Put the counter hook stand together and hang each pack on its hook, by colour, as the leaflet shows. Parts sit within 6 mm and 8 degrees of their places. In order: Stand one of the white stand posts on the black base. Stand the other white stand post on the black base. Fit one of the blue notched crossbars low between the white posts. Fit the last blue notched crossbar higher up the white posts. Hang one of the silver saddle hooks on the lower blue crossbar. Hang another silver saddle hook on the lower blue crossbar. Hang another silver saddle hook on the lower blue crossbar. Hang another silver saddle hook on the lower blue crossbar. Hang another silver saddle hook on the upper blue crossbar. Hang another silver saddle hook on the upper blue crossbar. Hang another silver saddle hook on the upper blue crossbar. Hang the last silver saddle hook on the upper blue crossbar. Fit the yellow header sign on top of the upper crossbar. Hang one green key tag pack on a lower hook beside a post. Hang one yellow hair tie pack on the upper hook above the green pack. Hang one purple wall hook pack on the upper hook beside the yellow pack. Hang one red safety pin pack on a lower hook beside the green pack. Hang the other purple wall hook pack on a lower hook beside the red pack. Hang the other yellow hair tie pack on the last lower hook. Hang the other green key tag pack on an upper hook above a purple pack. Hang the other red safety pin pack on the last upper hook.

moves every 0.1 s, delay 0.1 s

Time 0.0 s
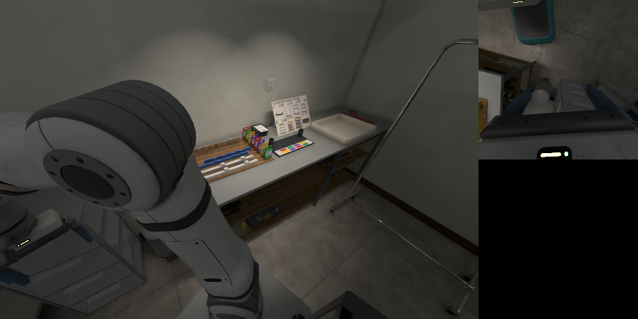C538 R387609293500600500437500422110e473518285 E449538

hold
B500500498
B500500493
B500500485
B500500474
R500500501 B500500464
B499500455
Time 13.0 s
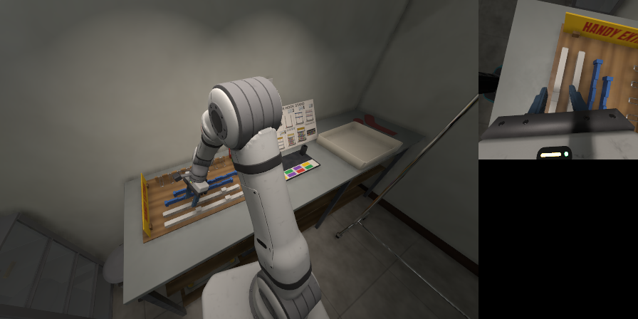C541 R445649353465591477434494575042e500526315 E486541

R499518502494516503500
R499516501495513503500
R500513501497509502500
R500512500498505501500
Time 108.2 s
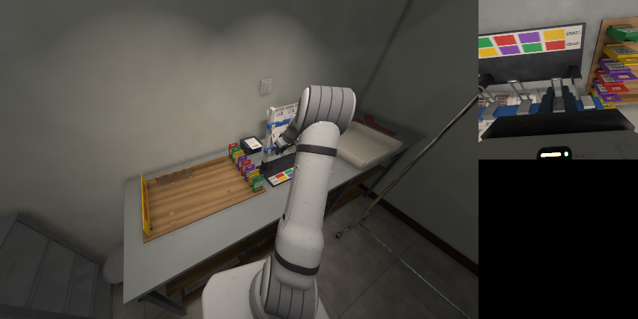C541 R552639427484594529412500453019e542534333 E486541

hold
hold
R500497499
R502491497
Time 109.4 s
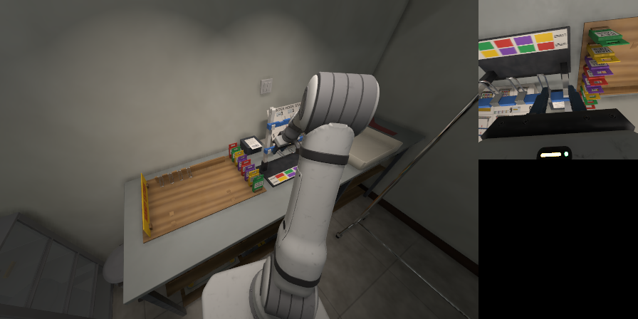C541 R544628416485591538410502457038e536524317 E486541

R447502483501504494500
R447504485501503495500
R446505486501502496500
R445507488501502497500
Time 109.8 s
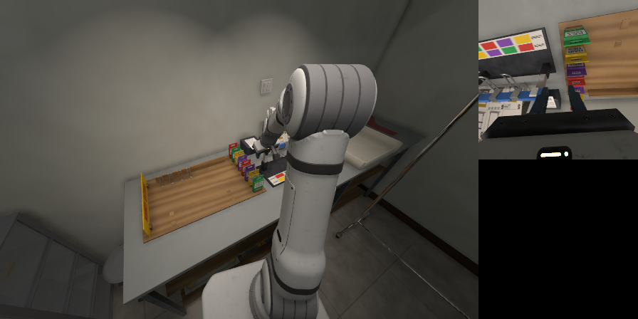C541 R523628408495591540408511463038e526520309 E486541

R445508488501501498500
R445509488501501499500
R445509489501501499500
R445509490502501500500
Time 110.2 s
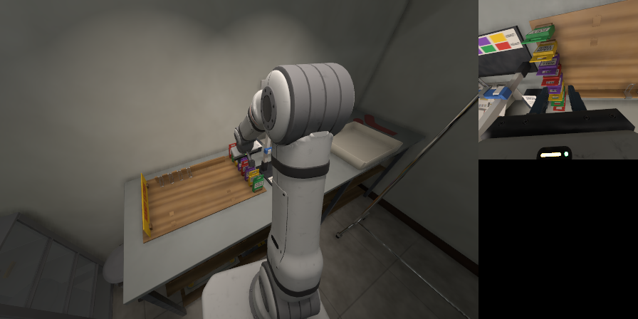C541 R500631402500591542408516465038e519520308 E486541

R444510491502500501500
R444511490503499502500
R444512491503499502500
R444512491503499503500
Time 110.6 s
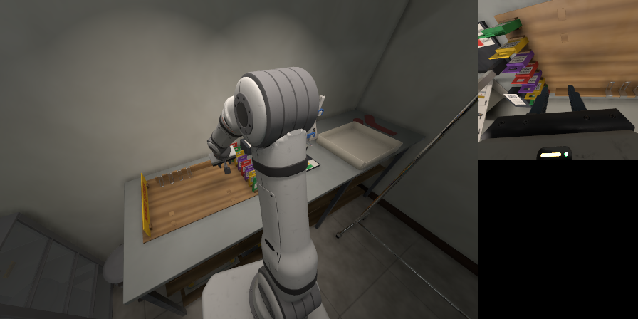C541 R477636398500589545408517465038e509522310 E486541

R444512491503499503500
R444512492504498504500
R444513492504498505500
R444514493504498505500
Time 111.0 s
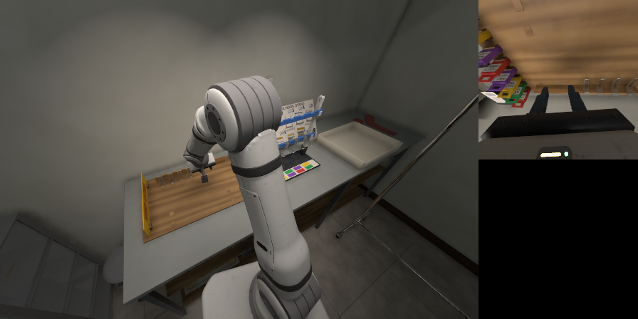C541 R453641394496587549408515465038e498526312 E486541

R445515493505497505500
R444515494505497506500
R444515494505497507500
R444516495506497508500
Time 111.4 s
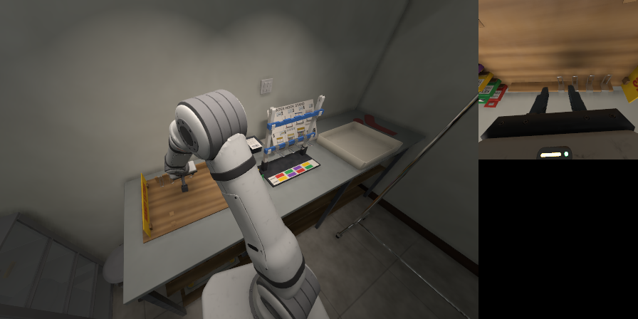C541 R430647391488583554408511462038e485532315 E486541

R445517497506496508500
R445519500506496508500
R448521503506496508500
R455524508506496507500
